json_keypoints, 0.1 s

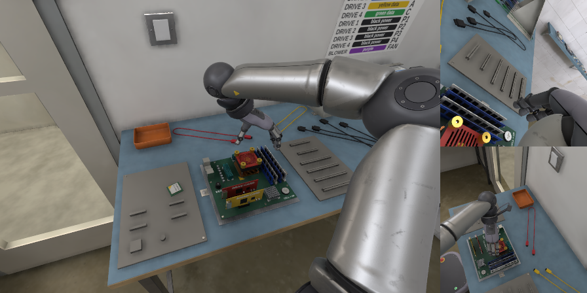R 424 -326 132, 0 0 -100, -50 -86 0, 81, tips 13 -10 103, 18 89 104, 3 90 105, -11 90 102. Base. Head -30 42. Camera 126 -41 477, 64 -37 -67, -50 -87 0
{"arm": {"points": [424.1, -326.1, 251.8, 449.1, -282.5, 131.8, 398.5, -369.4, 131.8], "thumb": [12.6, -10.4, 103.3], "index": [17.7, 89.0, 104.3], "middle": [3.3, 89.7, 105.3], "ring": [-10.5, 89.9, 102.2]}, "base": [0.0, 0.0, 0.000], "head": [-0.523, 0.732]}

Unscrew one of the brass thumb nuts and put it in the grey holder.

{"arm": {"points": [423.0, -326.7, 251.9, 448.3, -283.0, 132.0, 397.7, -369.9, 131.8], "thumb": [12.5, -10.3, 103.3], "index": [17.8, 89.0, 104.3], "middle": [3.3, 89.6, 105.3], "ring": [-10.6, 89.9, 102.2]}, "base": [21.3, 19.5, -0.016]}
